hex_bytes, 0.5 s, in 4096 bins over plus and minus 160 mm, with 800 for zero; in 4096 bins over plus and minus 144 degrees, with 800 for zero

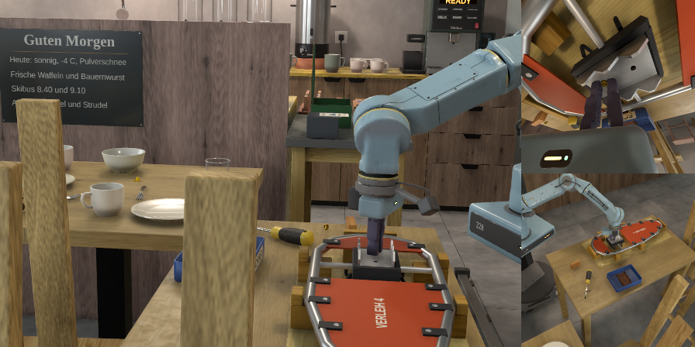R 189 372 1169, -1 100 0, -47 -1 -88, 9. Base. Camera 445, 0 21 98, 100 -2 0

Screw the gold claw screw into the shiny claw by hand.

7D47DD8007FF7FFB5CFF9800800800
